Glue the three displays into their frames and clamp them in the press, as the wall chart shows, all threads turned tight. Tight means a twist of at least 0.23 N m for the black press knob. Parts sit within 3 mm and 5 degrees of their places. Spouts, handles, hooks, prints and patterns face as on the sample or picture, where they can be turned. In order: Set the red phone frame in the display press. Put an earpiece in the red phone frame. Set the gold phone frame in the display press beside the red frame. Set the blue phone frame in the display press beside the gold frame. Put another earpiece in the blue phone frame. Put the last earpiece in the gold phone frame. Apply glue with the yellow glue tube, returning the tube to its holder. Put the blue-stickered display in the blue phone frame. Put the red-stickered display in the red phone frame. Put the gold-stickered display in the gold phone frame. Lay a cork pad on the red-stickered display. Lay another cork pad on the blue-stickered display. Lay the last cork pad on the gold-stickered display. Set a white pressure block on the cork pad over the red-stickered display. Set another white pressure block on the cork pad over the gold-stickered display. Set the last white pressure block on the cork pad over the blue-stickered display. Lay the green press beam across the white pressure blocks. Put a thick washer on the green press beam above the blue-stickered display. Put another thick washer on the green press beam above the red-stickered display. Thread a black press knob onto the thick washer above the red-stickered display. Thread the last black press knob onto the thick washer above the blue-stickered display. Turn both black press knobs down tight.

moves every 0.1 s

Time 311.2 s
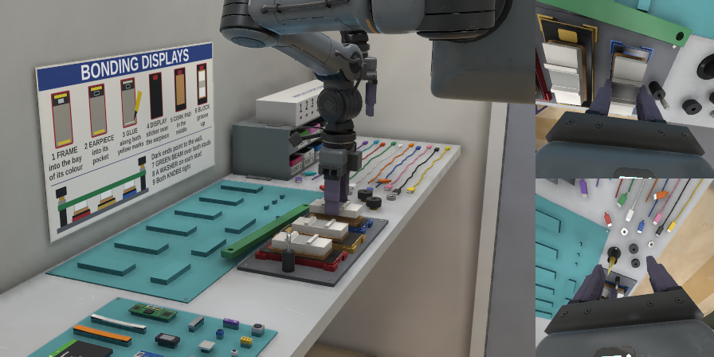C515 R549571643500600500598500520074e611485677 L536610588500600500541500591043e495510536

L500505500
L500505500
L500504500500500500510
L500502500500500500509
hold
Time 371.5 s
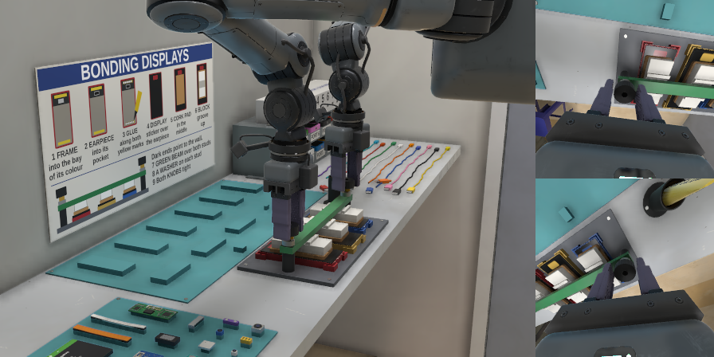C515 R542602602500600499561501579041e564499664 L510602530500600500537500593041e476500474

R500500500500453500500 L500500500500445500500
R500500500500452500500 L500500500500445500500
R500500500500452500500 L500500500500445500500e499504498
R500500500500453500500 L500500500500445500500
R500500500500453501500e498493498 L500500500500445500500
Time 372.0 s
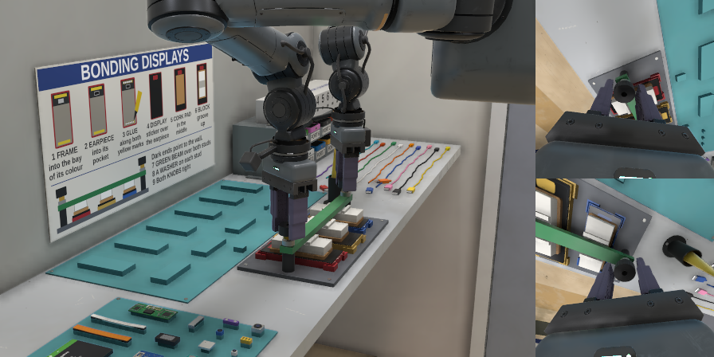C515 R542602602500600500475500597041e563496663 L510602530500600500437500578041e476504472

R500500500500453501500 L500500500500445500500
R500500500500454500500 L500500501500445500500e499495503
R500500500500457500500 L500500500500447500500e499490505
R500499500500464500500 L500499500500457500500
R500500500500473500488 L501500499500469500489
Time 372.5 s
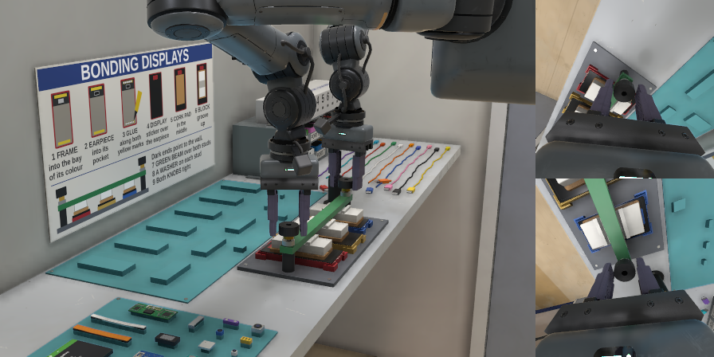C515 R542602602500600500412500547041e562493662 L510601530500600500400500492041e476503473

R500500500500485500500 L500501499500483500500
hold
L500500501500499500500
L499500501500500500494
hold
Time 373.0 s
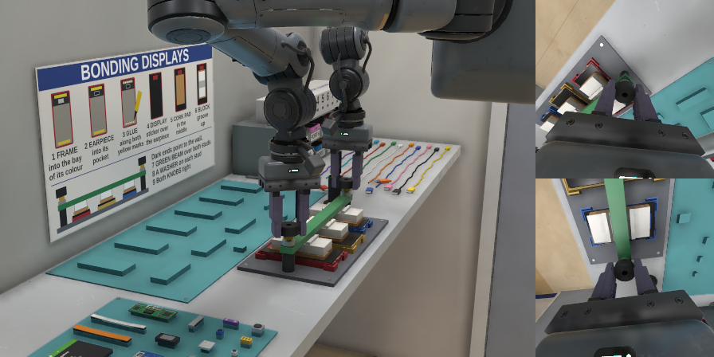C515 R542602602500600500406500535033e562493661 L510602530500600500403500476033e476504473

hold
R499500500500500500494
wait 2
R499500500500511500500e499499499 L500500501500512500500
R499500500500523500500 L500500501500526500500
R500500500500533500500 L500500501500540500500e500494503
R499500500500540500500 L500500501500550500500
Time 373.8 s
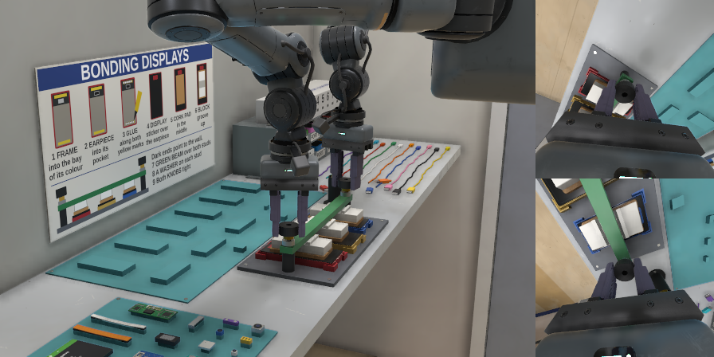C515 R542602602500600500422500562033e562493662 L510602530500600500401500512033e476502473

R499500500500544500500 L500500501500554500500
R499500500500547500500e502504502 L500500501500556500500e499493503
R500500500500548500500 L500500501500556500500
R500500500500548500500 L500500500500556500500
R500500500499548500500 L500500500500555500500e500493503
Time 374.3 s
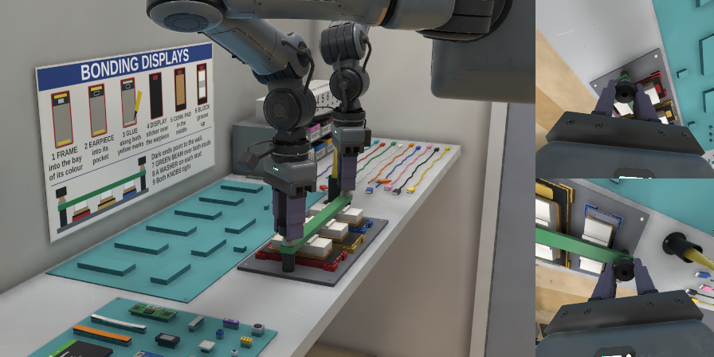C515 R542602602500600500490500599033e563497663 L510602530500600500452500588033e476500474

R500500500499548500500 L500500500500555500500
R500500500500547500500e501504501 L500500500500555500500
R500500500500547500500 L500500500500555500500
R499500500499548500500 L500500500500555500500e501492506
R500500500499548500500e503504502 L500500500500555500500
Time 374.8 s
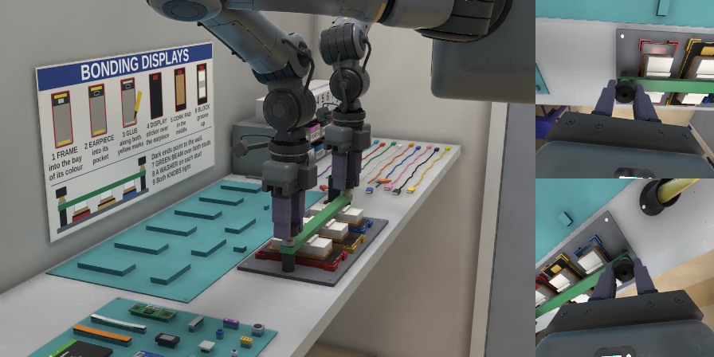C515 R542602602500600500579500562033e564500664 L510602530500600500562500579033e476496476

R500500500499548500500 L500500500500555500500
R499500500499548500500 L500500500500555500500
R499500500500548500500 L500500500500555500500
R499500500500547500500e501504501 L500500500500555500500e501492506
R499500500499547500500 L500500500500555500500
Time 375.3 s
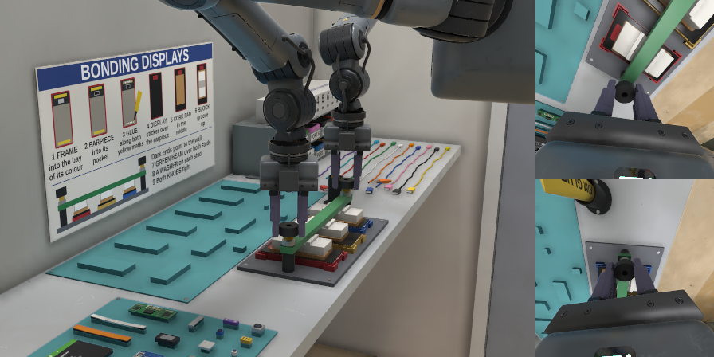C515 R542602602500600500597500475033e565503665 L510602530500600500599500485033e476492479

R499500500499548500500 L500500500500555500500e500505499
R499500500500548500500 L499500500500555500500
R499500500500547500500e500502500 L499500500500555500500
R499500500499546500500 L499500500500555500500
R499500500499543500500 L499500500500553500500
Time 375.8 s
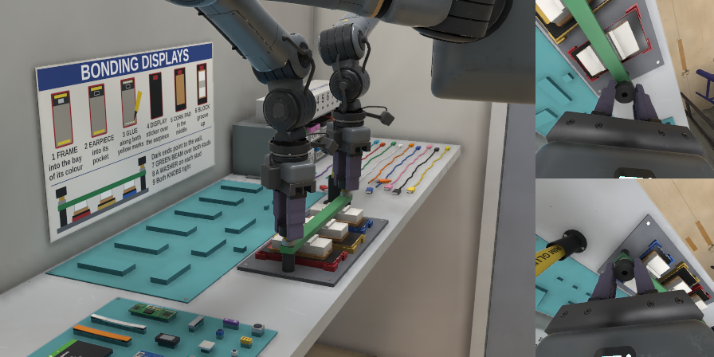C515 R542602602500600500540500408033e566505665 L510602530500600500536500407033e476491479

R499500500499536500500 L499500500500544500500
R499500500499527500500 L499500500500532500500
R499500500499514500500 L499500500500517500500
R499500500499504500500
hold
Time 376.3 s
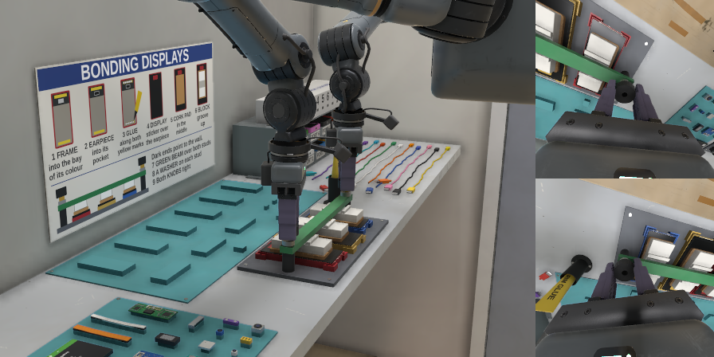C515 R542602602500600500500500400033e567507666 L510602530500600500486500401033e476490480

hold
R499500500499500500510 L499500500500500500510
R499500500499500500508 L499500500500500500508
hold
hold
hold
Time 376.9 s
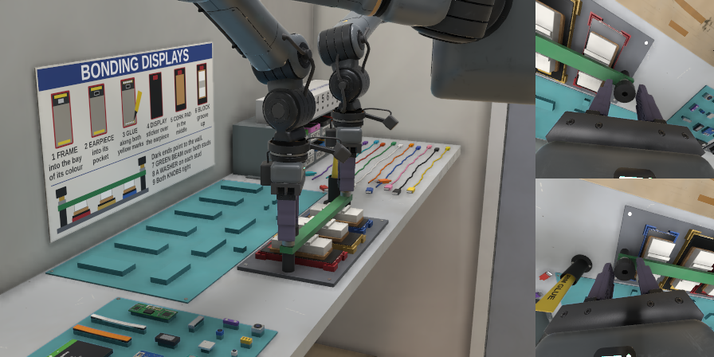C515 R542602602499600500499500400041e567507666 L509602530500600500486500401043e476490480

hold
R501501500500494500500 L501500500500494500500
R500500500500484500500e497495497 L500499500500482500500
R500500499500473500500 L500500500500468500500
R500500500500463500500 L500500501500455500500e500504500
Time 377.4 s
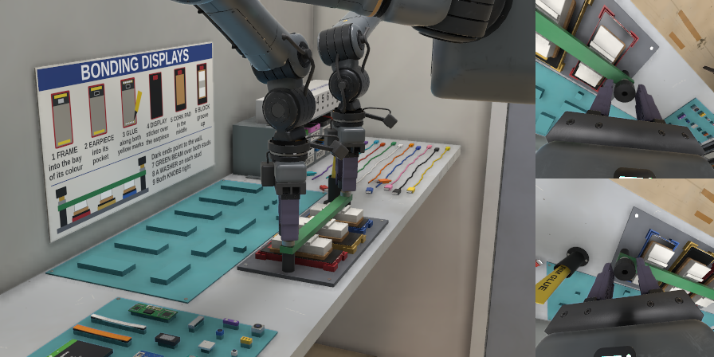C515 R542602602500600499523499403041e567506666 L510602530500600500514500401041e476491479

R501500500500457500500 L500500501500448500500
R500500500500454500500 L500500500500445501500
R500500500500453500500e497493498 L500500499500445501500
R500500500500453500500 L500500500500445500500
R500500500500453501500 L500500500500445500500e499505495
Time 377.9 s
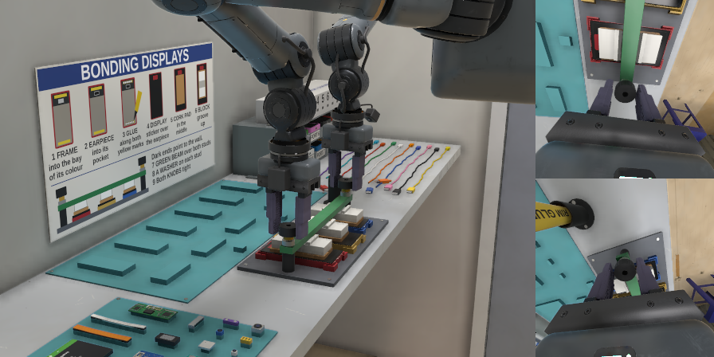C515 R542602602500600499589500455041e566503665 L510602530500600500592500461041e476495477

R500500500500452501500 L501500500500445500500
R500500500500452500500 L500500500500445500500e500504497
R500500500500453500500 L500500500500445500500
R500499500500453501500 L500499500500445501500
R500500500500452501500e496493497 L500500500500445501500
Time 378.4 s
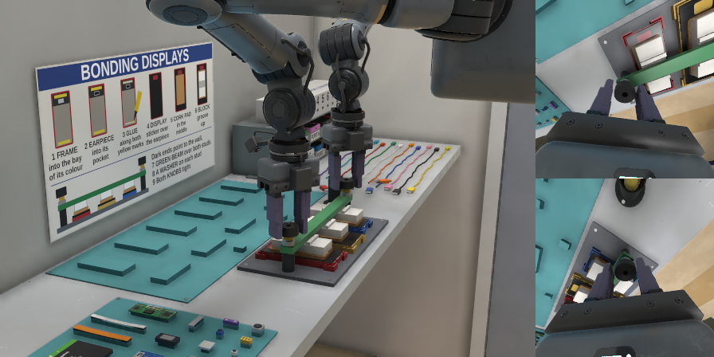C515 R542602602500600499594500535041e565501665 L510602530500600500585500553041e476498475

R500500500500452500500 L500500500500445500500
R499500500500453500500 L500500500500445500500e500506498
R500500500500453501500 L500501500500445500500
R500500500500452501500 L500500500500445500500e500505498
R500500500500452500500e496493496 L500500500500445500500
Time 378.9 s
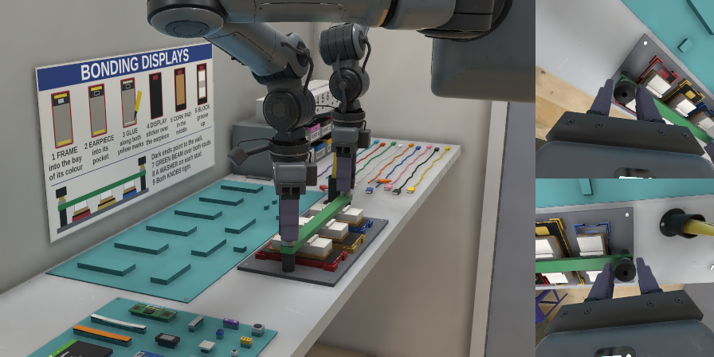C515 R542602602500600499520501598041e564498663 L510602530500600500485500599041e476502474

R500499500500453500500 L500499500500445500500
R500499500500453500500 L500500500500445500500
R501500500500452500500 L500501500500445500500e501505499
R500500500500453501500 L500500500500445501500
R500500500500455501500e498493498 L500499500500445500500e500502500
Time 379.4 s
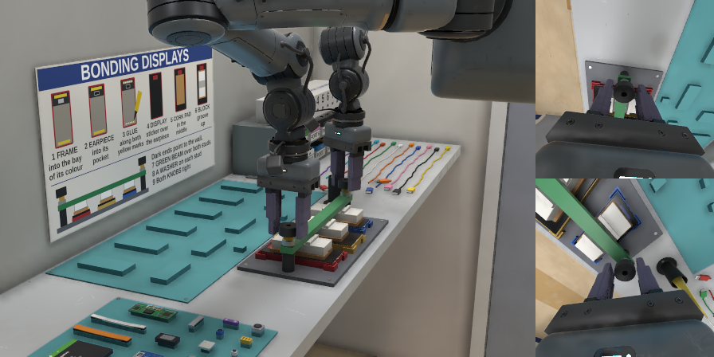C515 R542602602499600500435500576041e562495662 L510602530500600500407500535041e476505472

R501500500500461500500 L501500500500451500500e499493504
R500500500500468500500 L500500500500462500500e498491504
R499500500500479500489 L500500501500476500488
L500500500500489500500
hold
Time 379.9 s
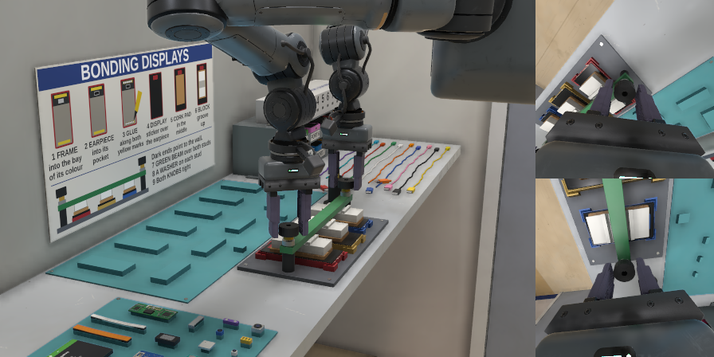C515 R542602602500600499407500536041e561492661 L510602530500600500403500476039e476503473

R500500500500500500500
R500500501500500500494
hold
L500500499500501500494
hold
hold
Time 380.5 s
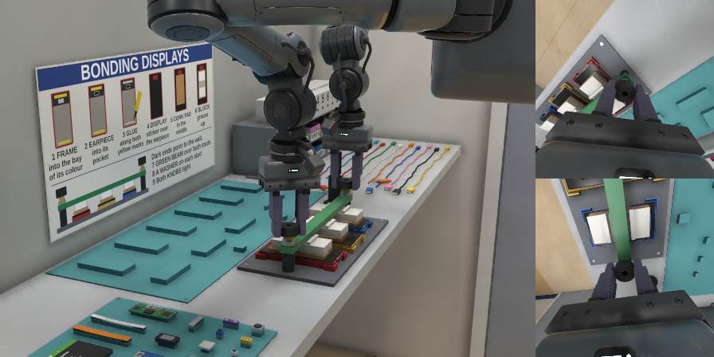C515 R542602602500600499407500536033e561492661 L510602530500600500403500476033e476503473

R500500501500511500500 L500500499500512500500
R500500501500522500500 L500500499500526500500
R500500501500532500500 L500500499500540500500e500494501
R500500501500541500500 L500500499500550500500
R500500501500546500500e502504502 L499500499499554500500
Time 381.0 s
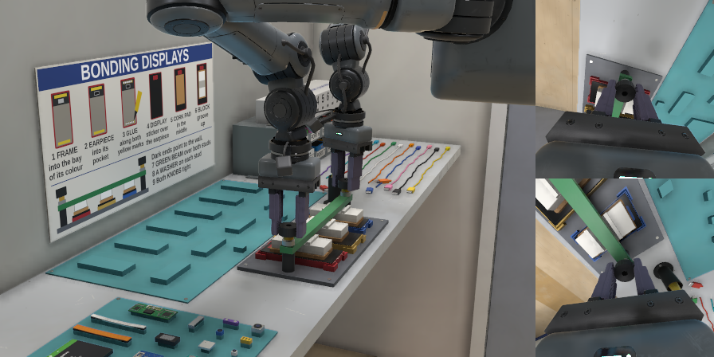C515 R542602602500600499433500574033e562495662 L510602530500600500405500532033e476501474

R500500500500547499500 L499500499499556500500
R500500500500548499500 L499500499500556500500
R500500500500548500500 L499500500500556500500e500491503
R500500500500547500500 L499500500499556500500
R500500500500548500500e502504502 L499500500499556500500
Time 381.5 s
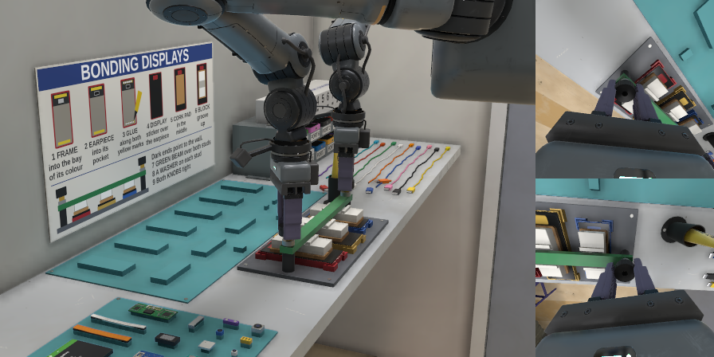C515 R542602602499600500517500598033e563498663 L510602530500600500481500598033e476498475

R500500500499548500500 L499500500500555500500
R500500499499547500500 L499500500500555500500
R500500499499548500500e503504501 L499500500500556500500e500491504
R500500499499548500500 L499500501500555500500
R500500499499547500500 L499500501500555500500
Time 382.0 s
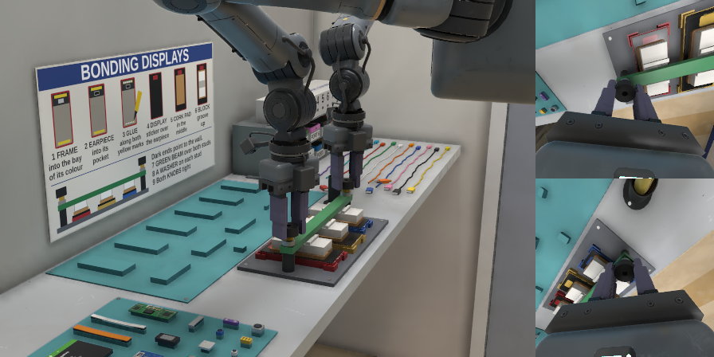C515 R542602602500600500593500538033e564500664 L510602530500600500583500556033e476494477

R500500499499548500500 L499500501500555500500
R500500499499548500500e502504501 L499500501500555500500e501492507
R500500499499547500500 L499500501500555500500
R499500499499547500500 L499500501500555500500e500503500
R499500499499548500500 L500500501500555500500
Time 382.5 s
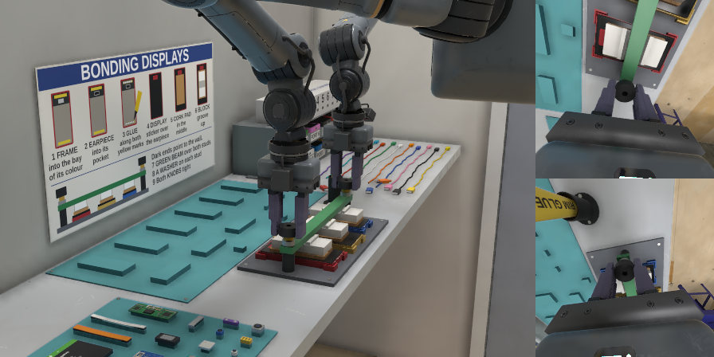C515 R542602602500600500586500450033e565503665 L510602530500600500589500455033e476492478

R499500499499548500500 L500500501500555500500
R499500499499547500500e502503501 L500500501500555500500
R499500499499546500500 L500500501500555500500e500504500
R499500499499543500500 L500500501500553500500
R498500499499536500500 L500500501500544500500
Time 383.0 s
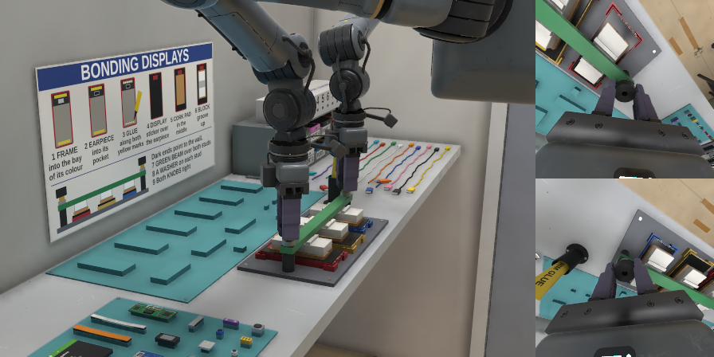C515 R542602602500600500519500402033e566506665 L510602530500600500509500400033e476492479

R498500500499527500500 L500500500500532500500
R498500500499515500500 L500500500500517500500
hold
hold
R498500500499500501510 L500500500500500500510
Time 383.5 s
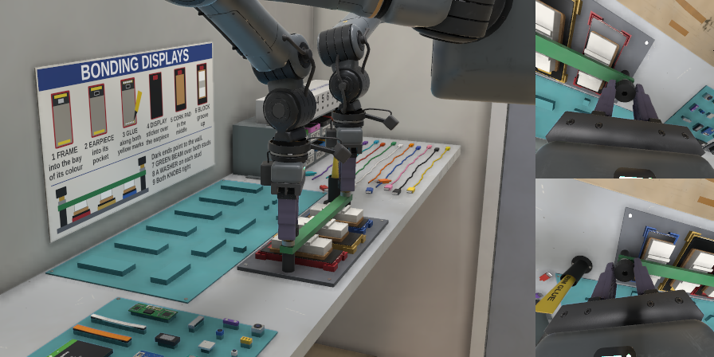C515 R542602602500600500499500400033e567507665 L510602530500600500487500401033e476492479

R498500500499500501508 L500500500500500500508
hold
hold
R500500500500498500500 L500500500500498500500
R501500500500489500500 L500500500500488500500
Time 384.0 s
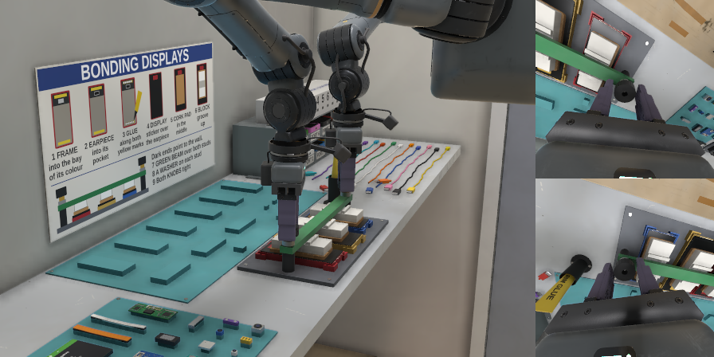C515 R542602602500600500503500400041e567507666 L510602530500600500490500400041e476492479

R500500500500478500500 L500500500500475500500
R500500500500468500500e498493500 L500500500500461500500
R500500500500460500500 L500500500500450500500
R500500500500455500500 L500500500500446500500
R500500500500453500500 L500500500500445500500
